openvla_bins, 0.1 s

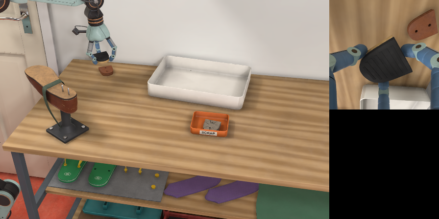R -256 -212 1735, 6 81 58, 62 -48 62, 56, tips 0 -36 147, 31 18 146, -33 18 146. Base. Camera 912, -1 -83 -56

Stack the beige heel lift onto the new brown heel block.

131 124 145 128 130 129 74 128 128 128 128 128 128 128 128 128 128 128 128
